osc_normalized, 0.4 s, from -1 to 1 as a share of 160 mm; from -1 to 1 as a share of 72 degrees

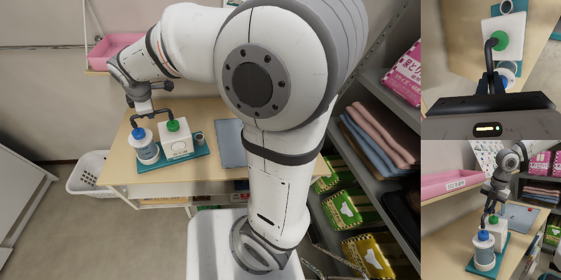R 458 347 1038, 33 10 -94, -90 -26 -35, 12. Camera 0 147 1443, 62 -3 -78, -5 -100 0

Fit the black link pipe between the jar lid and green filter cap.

[-0.002, 0.004, -0.017, 0.000, 0.000, 0.000, 1.00]
